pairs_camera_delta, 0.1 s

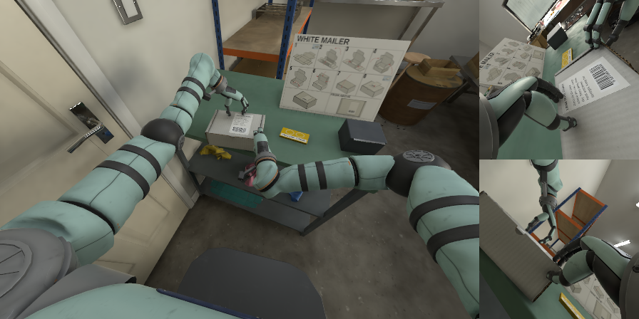R 63 -72 588, 0 -22 98, -4 -98 -22, 21, tips 13 23 104, 18 55 105, 4 57 106. L -13 -194 660, 6 59 80, -99 11 -1, 43, tips 14 -10 105, 18 -65 105, 4 -66 105. Base. Camera 501, -3 -59 -81

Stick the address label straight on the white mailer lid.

R: position x=+1 y=+2 z=+5 rotation rx=-0.8 ry=-0.1 rz=+0.2 grip=-15 thumb thumb_x=-1 thumb_y=+1 thumb_z=+0 index index_x=+0 index_y=+0 index_z=+0 middle middle_x=+0 middle_y=-12 middle_z=-5 | L: position x=+0 y=+1 z=+6 rotation rx=+0.3 ry=+0.5 rz=-0.1 grip=-6 thumb thumb_x=-9 thumb_y=-6 thumb_z=-1 index index_x=+0 index_y=+0 index_z=+0 middle middle_x=+0 middle_y=+1 middle_z=+0 | base forward=+0 left=+0 turn_left=+0.0
